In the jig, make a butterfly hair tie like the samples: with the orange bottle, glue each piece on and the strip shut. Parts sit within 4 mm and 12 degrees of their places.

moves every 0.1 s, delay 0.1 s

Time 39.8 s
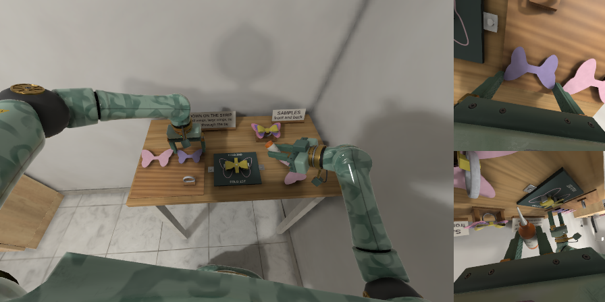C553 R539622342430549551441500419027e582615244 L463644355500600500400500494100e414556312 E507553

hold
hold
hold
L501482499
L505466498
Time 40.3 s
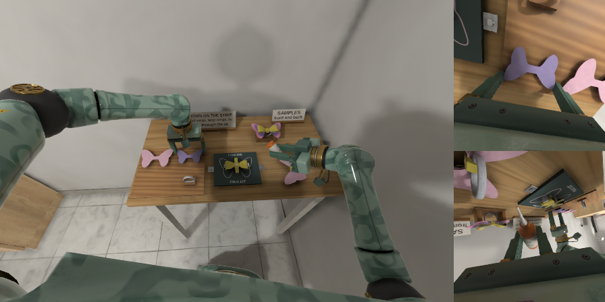C553 R540622341430549552441500419027e582615243 L463644355500600500400500494100e414556312 E507553

L522470494
L540483489
L551493487e534494511
R500500500 L553498487
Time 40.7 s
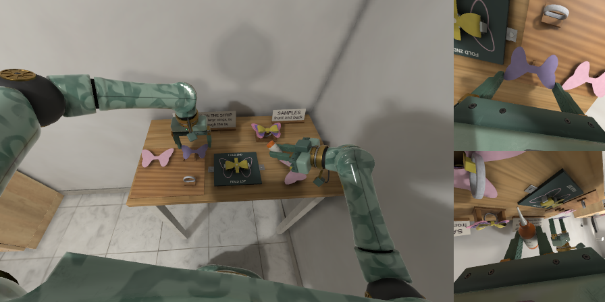C553 R540622342430549552441500419027e583615243 L472633353500600500400500494100e417550314 E507553

L553501486
L552501486
L547504488
L540507490
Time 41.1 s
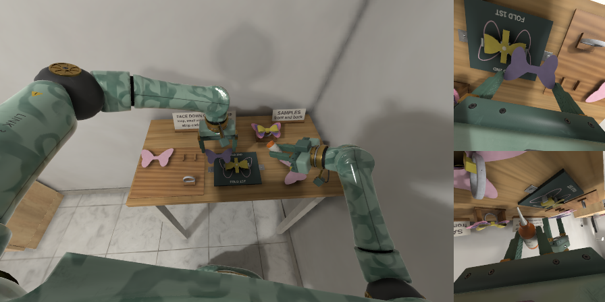C553 R540621341430549552441500419027e582615243 L495633347499600500400499494100e435550318 E507553

L528507493
L516506496
L507504498
hold
